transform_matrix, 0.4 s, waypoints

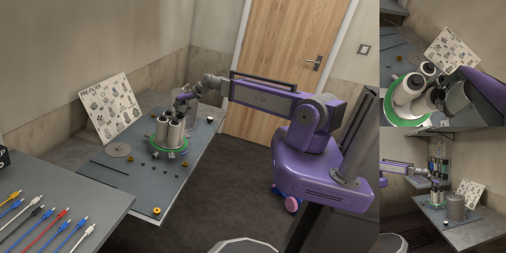R 573 -319 928, 2 -1 -100, 99 -12 3, 19, tips 14 31 122, 24 64 123, 6 65 122, -8 28 64, -17 31 56. Base. Camera 341 907 1555, 12 -86 -49, -97 -22 14
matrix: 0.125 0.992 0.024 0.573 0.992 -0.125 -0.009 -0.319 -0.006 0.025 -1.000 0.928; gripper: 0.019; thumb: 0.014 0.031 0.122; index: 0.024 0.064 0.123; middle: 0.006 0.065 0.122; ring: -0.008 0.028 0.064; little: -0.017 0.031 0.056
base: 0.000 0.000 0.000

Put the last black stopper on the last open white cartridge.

matrix: 0.125 0.992 0.024 0.574 0.992 -0.125 -0.008 -0.318 -0.005 0.025 -1.000 0.918; gripper: 0.004; thumb: 0.015 0.044 0.117; index: 0.023 0.057 0.121; middle: 0.006 0.058 0.120; ring: -0.008 0.028 0.063; little: -0.017 0.031 0.057
